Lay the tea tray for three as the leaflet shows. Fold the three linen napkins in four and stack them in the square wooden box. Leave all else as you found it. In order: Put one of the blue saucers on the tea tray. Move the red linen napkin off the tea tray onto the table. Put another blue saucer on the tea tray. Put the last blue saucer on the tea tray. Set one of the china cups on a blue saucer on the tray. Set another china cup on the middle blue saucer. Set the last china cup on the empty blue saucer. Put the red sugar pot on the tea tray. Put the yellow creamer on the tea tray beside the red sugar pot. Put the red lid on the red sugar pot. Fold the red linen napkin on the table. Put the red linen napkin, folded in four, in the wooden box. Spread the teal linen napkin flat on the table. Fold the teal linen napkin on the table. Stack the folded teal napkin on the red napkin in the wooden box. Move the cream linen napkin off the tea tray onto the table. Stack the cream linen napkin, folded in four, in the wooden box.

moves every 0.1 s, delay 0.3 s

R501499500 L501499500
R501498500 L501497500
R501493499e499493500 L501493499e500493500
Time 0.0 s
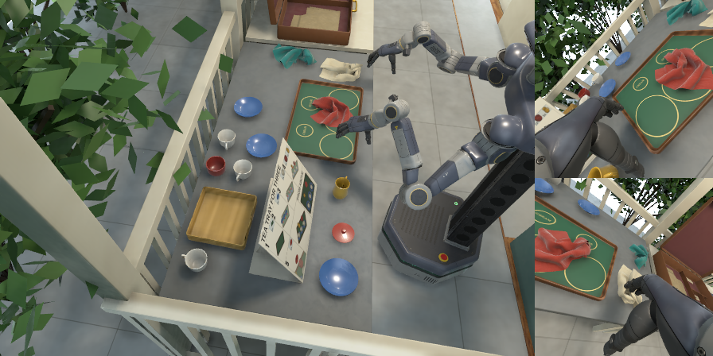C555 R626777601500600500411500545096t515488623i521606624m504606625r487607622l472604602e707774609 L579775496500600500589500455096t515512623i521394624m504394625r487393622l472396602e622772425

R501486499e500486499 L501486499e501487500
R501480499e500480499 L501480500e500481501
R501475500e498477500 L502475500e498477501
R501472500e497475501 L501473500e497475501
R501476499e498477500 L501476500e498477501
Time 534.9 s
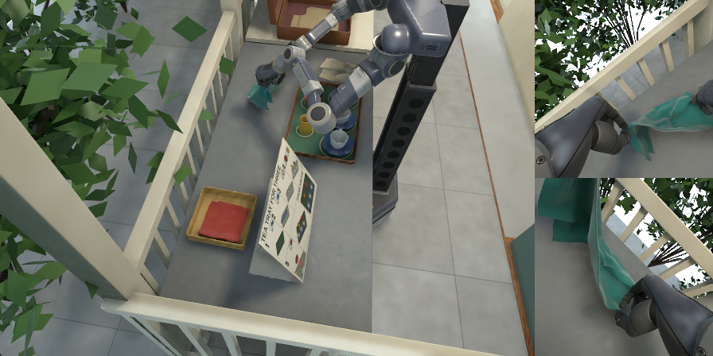C555 R504811618496600500400496497000t516538622i517555623m506543570r490540562l479539556e587747675 L491774572496599509596507474000t515461624i516446625m507455563r490457556l478458551e542739486

Rt500502500i500498500m500500497r500501497l500500498
Rm500500497l500501498
R501499500t500502500m500501498
Rt500504499i500497499r499501499l500501499
Ri501496499m500501499l500501499
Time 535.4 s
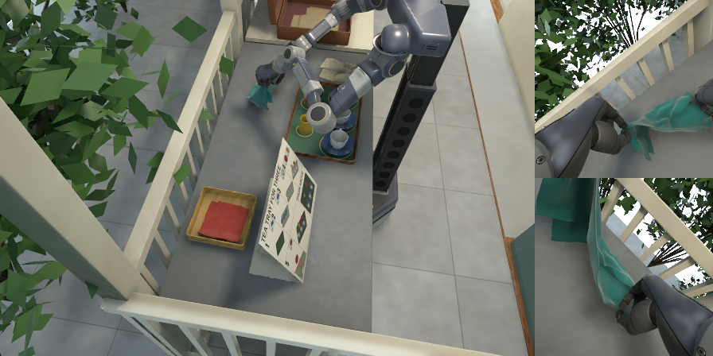C555 R504811618495600500400495497000t516539622i517554623m506544565r491540558l479540553e587747675 L491774572496599509596507474000t515461624i516446625m507455563r490457556l478458551e542739486

Rt500504499r499501499
Rr500501499l500501499
Rt500505499r500502499
Ri500495499
hold
Rt500506498i501494498
Ri501494498
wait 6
R500497501 L500499500499500501500
R499493503500501500500 L499499500
R498488506500502501500 L498499500
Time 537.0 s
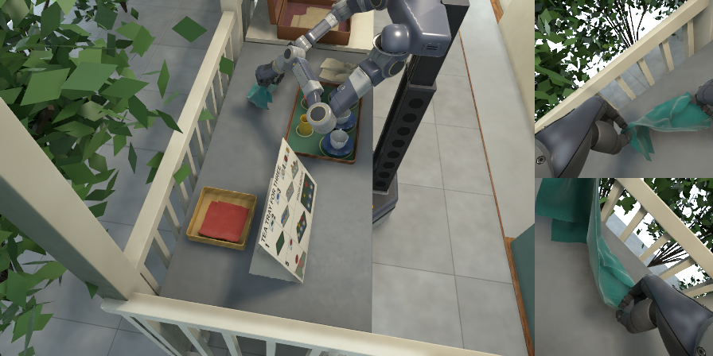C555 R504811618496600500400496497000t515539623i517554624m506545563r490543556l478542551e587747675 L491774572495600509596507474000t515461624i516446625m507455563r490457556l478458551e542739486

R496485509500503501500 L497498501500499501500
R495483510500504501500e496491506 L496497501499498501500
R495481511500504501500 L495498501
R495481511500503501500 L495498501499499501500
R494481511500503501500 L495498501499499501500
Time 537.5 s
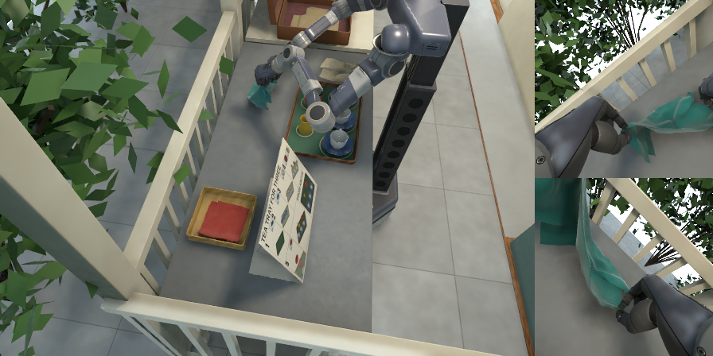C555 R501804623494600500400494502000t515539623i517554624m506545563r490543556l478542551e587745677 L489773572494600507597508476000t515461624i516446625m507455563r490457556l478458551e541738487

R492480510500503501500 L493498501499498501500
R490480509500503501500 L491498501499498502500
R487480508500503502500 L489498502
R485480509501503502500e490489501 L486498502500499502500
R484480509501503502500e489488501 L485497503500499503500
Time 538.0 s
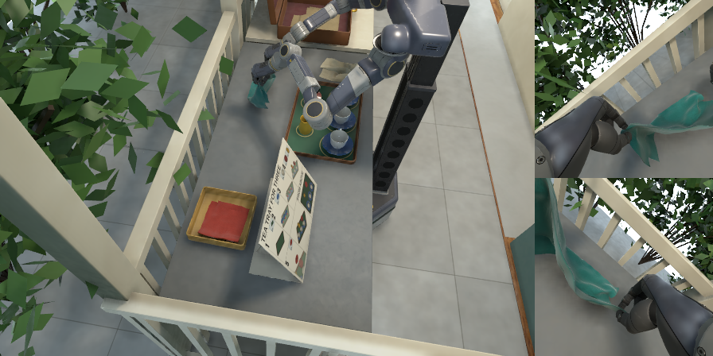C555 R497794628492600500401492507000t515539623i517554624m506545563r490543556l478542551e586740680 L485773573492600505597509478000t515461624i516446625m507455563r490457556l478458551e539737490

R483479508500502503500e489489500 L485497503500499503500
R484479508500502503500e490489500 L485498503500498502500
R484479508500502503500e490489500 L485498503499498502500
R484479507500503503500 L485498503499499503500
R484480508501503503500 L485497503500499503500
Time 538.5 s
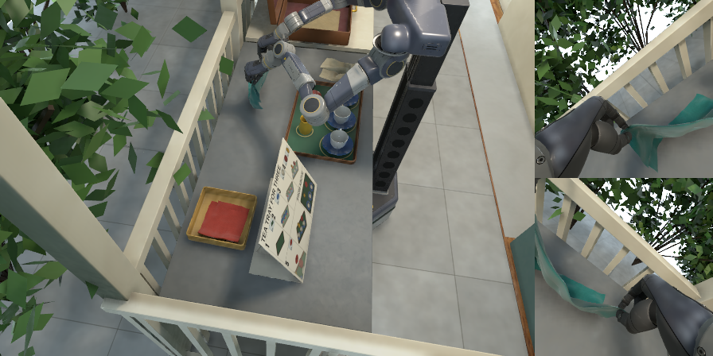C555 R487782634488599502402488513000t515540623i517554624m506545563r490543556l478542551e581734681 L475772575488599504597513480000t515461624i516446625m507455563r490457556l478458551e536735494

R484480508501502502500 L485497502500499502500e494494507
R486482507500502502500 L487498502500499502500e494493506
R490486505500502502500 L491498501500499502500e497496505
R494491503 L495498500
L498499500500500501500
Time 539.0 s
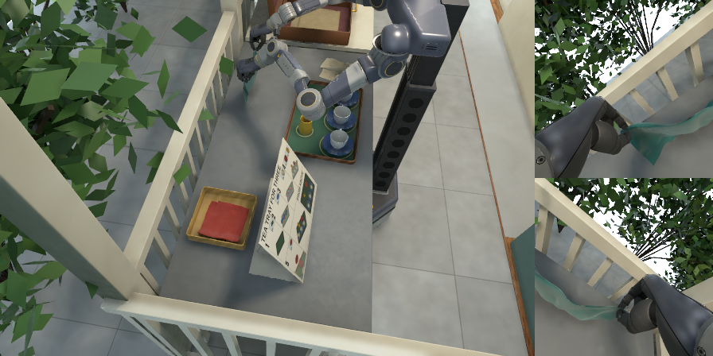C555 R478773638484599503403484517000t515540623i517554624m506545563r490543556l478542551e576729680 L467771577484599503597516482000t515461624i516446625m507455563r490457556l478458551e533733498

R501498500500500501500
R501499500
hold
hold
hold
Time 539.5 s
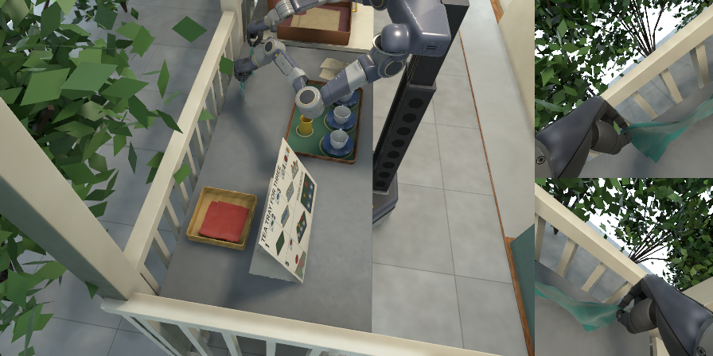C555 R477771639483598503403482518000t515540623i517554624m506545563r490543556l478542551e575728680 L465771577483598503597517482000t515461624i516446625m507455563r490457556l478458551e533732498

hold
hold
hold
hold
hold
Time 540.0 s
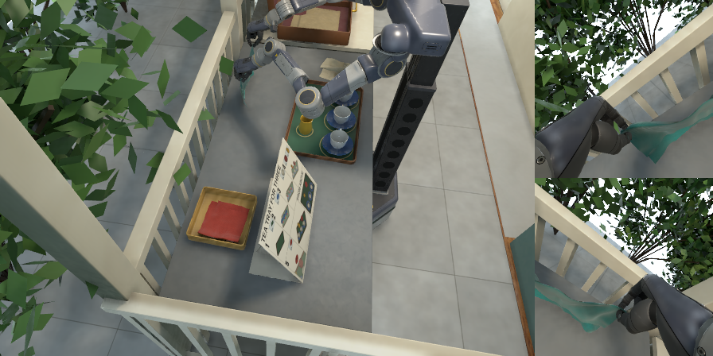C555 R476771639483598503403482518000t515540623i517554624m506545563r490543556l478542551e575728680 L465771577483598503597517482000t515461624i516446625m507455563r490457556l478458551e533732498

hold
hold
hold
hold
hold
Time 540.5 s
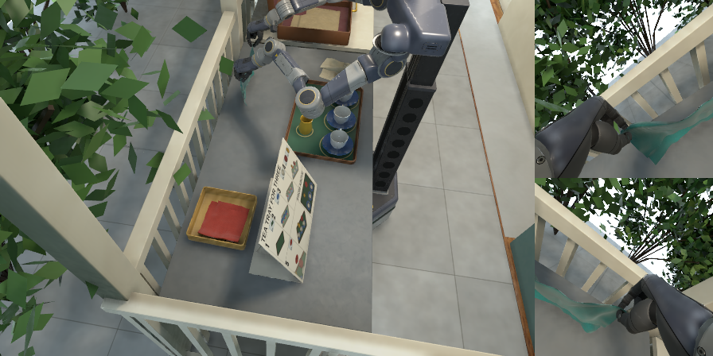C555 R477771639483598503403482518000t515540623i517554624m506545563r490543556l478542551e575728680 L465771577483598503597517482000t515461624i516446625m507455563r490457556l478458551e533732498

R499501500 L499501500
R497504501500500501500 L497504499500500501500
R494508502501500502500 L494508499500500502500
R493511503501500502500 L493511499501500502500
R498513502500500502500 L497513498501500502500
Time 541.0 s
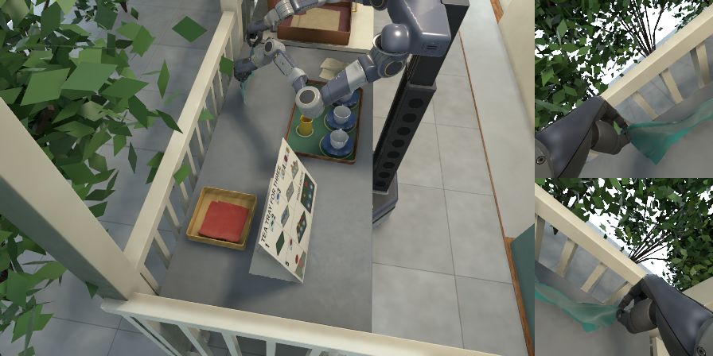C555 R476772639482598503403482518000t515540623i517554624m506545563r490543556l478542551e575729680 L464772577482598503597518482000t515461624i516446625m507455563r490457556l478458551e533733499

R504514500500500502500 L503515498500500503500
R510515498500500502500e507510500 L509515497
R513515497500500502500 L514515498501500502500
R516514497 L516514497e508510494
R516514497501500501500 L517514497
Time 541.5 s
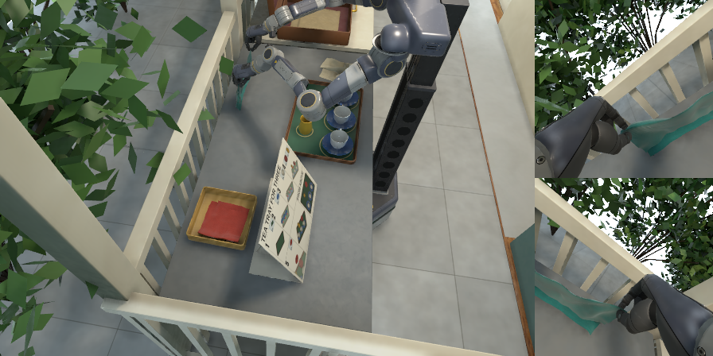C555 R476780640479598504404478518000t515540623i517554624m506545563r490543556l478542551e577733679 L464780576478598504596522483000t515461624i516446625m507455563r490457556l478458551e535737498

R516514497501500501500 L517514497
R517514497500500501500 L517514497500500501500
R517514497 L517514497
R517513497e513509500 L517514497
R517513497500500501500e513509500 L517514497
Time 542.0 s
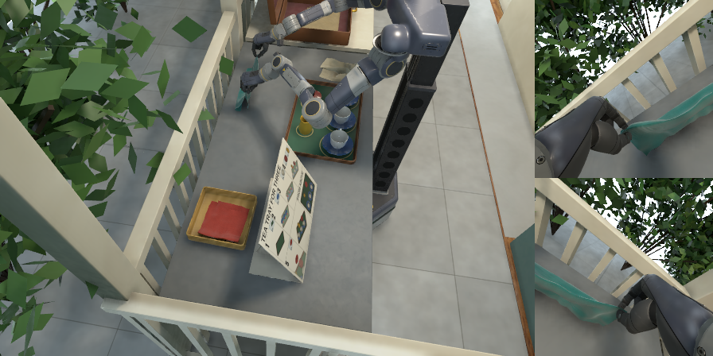C555 R484788639477597504404476517000t515540623i517554624m506545563r490543556l478542551e585741679 L472788575477597505596524483000t515461624i516446625m507455563r490457556l478458551e541744495

R517514497 L516514497500500501500
R517514497 L517514497e510509496
R517514498 L517513497e510507496
R517514497 L517514497e511508497
R516514497501500501500 L516514497500500501500e512509497
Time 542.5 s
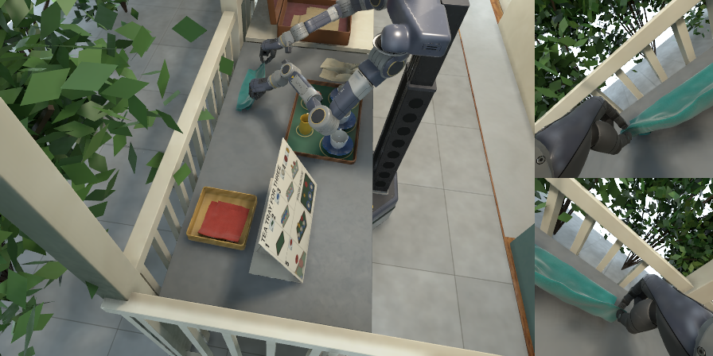C555 R492795637475597504405475518000t515540623i517554624m506545563r490543556l478542551e593747678 L481796573476597505595525483000t515461624i516446625m507455563r490457556l478458551e547750492

R516514497 L516514497e512509497
R517513497 L517514497e511509497
R517513497 L517513497e512508497
R517513497 L517513497e512507498
R517512497 L517512497e511507498
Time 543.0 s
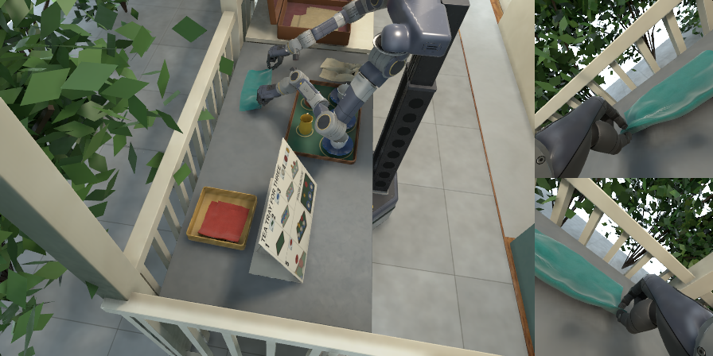C555 R501803635475597505405474517000t515540623i517554624m506545563r490543556l478542551e602752676 L490804572475597505595526483000t515461624i516446625m507455563r490457556l478458551e554755490

R516511497 L516510497e510506497
R512507498 L512507498
R508504499 L508504498
R504502499 L504502499
hold
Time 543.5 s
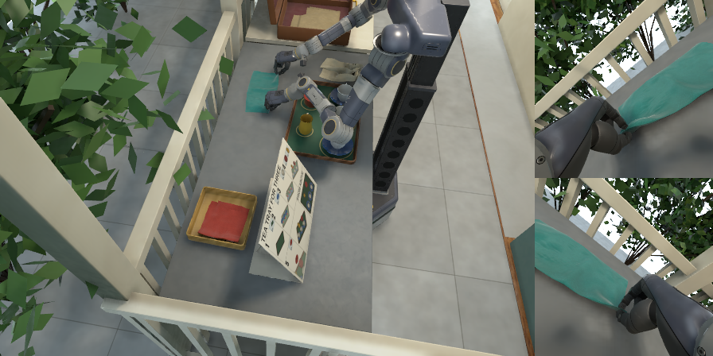C555 R509810634475597505405474517000t515540623i517554624m506545563r490543556l478542551e610756675 L498810570474597505595526483000t515461624i516446625m507455563r490457556l478458551e560758488

hold
hold
R499496501 L499496500
R497492501 L496492500
R493486501499500499500 L493486501500500499500
R490480501 L490481502500500498500
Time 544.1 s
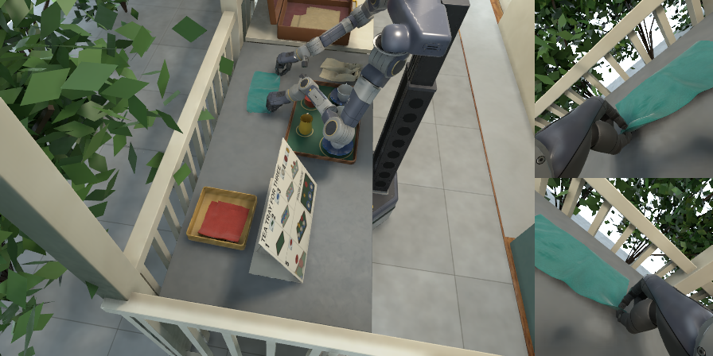C555 R510810634475597505405474517000t515540623i517554624m506545563r490543556l478542551e610756675 L498810570475597505595526483000t515461624i516446625m507455563r490457556l478458551e560759488

R488477501500500498500 L488477502
R487476502 L487476501500500499500e483488502
R487476502500500499500 L487476501500500498500e481486502
R487476502500500499500 L487475502e483487503
R487475501500500499500e480483507 L487475502500500499500e484487504
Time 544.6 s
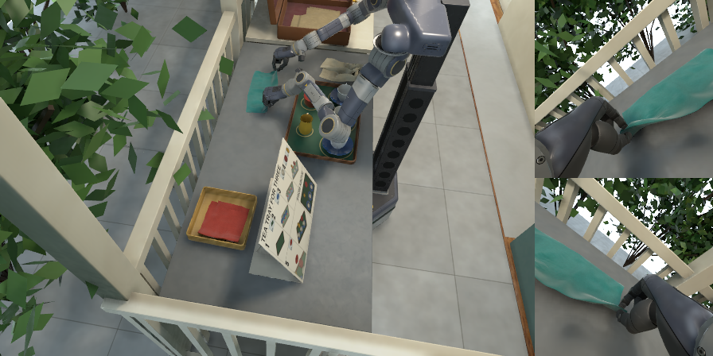C555 R504799635477597504404477518000t515540623i517554624m506545563r490543556l478542551e603751678 L492800571477597504596523483000t515461624i516446625m507455563r490457556l478458551e554754489

R487475502500500499500 L487476502499500499500
R487476502500500499500 L487476502
R487476502499500499500 L487476502500500499500
R487476502500500499500 L486476502
R486476502500500499500e481482503 L486476502500500499500
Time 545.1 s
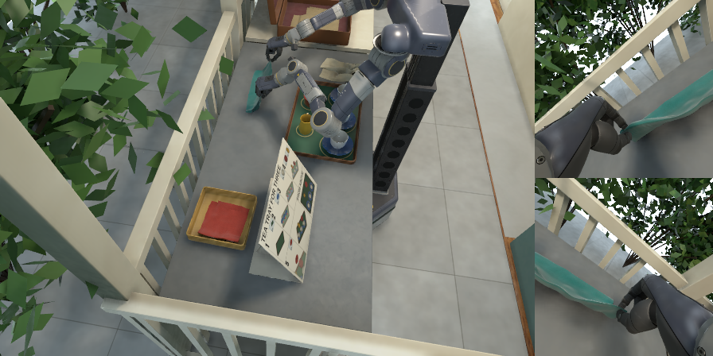C555 R497788636479598504404479518000t515540623i517554624m506545563r490543556l478542551e593743681 L485788573480598503596521482000t515461624i516446625m507455563r490457556l478458551e546747491

R486477502500500499500 L486476501
R485477502500500499500 L485477502500500499500e486483505
R484479502 L484480502e486482506
R482482502 L482483503
R480488503 L480488503
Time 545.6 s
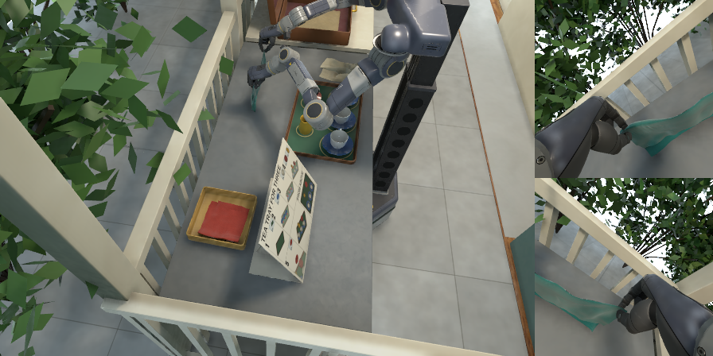C555 R489775638482598504403481518000t515540623i517554624m506545563r490543556l478542551e584734682 L477775574482598503597519482000t515461624i516446625m507455563r490457556l478458551e538739494

R478493504500500501500 L478493503500500501500
R477497504500500502500 L477497503501500502500
R478499503500500503500e487493494 L478498503501500502500
R484499502e490495495 L484499502500500502500
R491499502 L491499501500500502500
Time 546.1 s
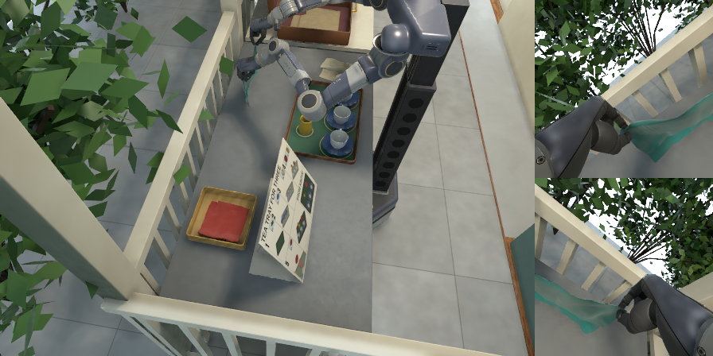C555 R476768640481598504403481518000t515540623i517554624m506545563r490543556l478542551e576730680 L464768576481598504597519483000t515461624i516446625m507455563r490457556l478458551e533734498

R496500501 L492499500
R497501501
hold
hold
hold
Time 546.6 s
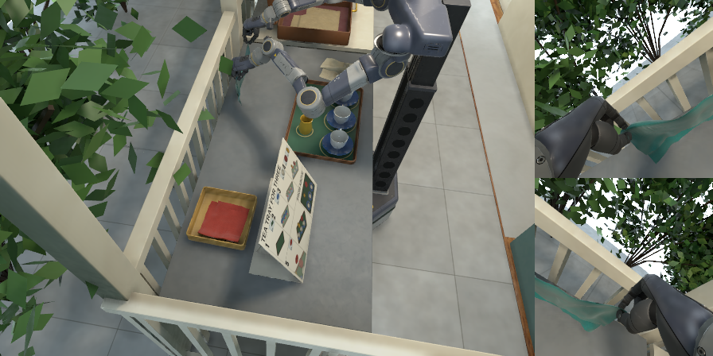C555 R471768641480598504404479518000t515540623i517554624m506545563r490543556l478542551e573728678 L460768577477597505596524485000t515461624i516446625m507455563r490457556l478458551e533734500

hold
R499501500
hold
hold
R499501500
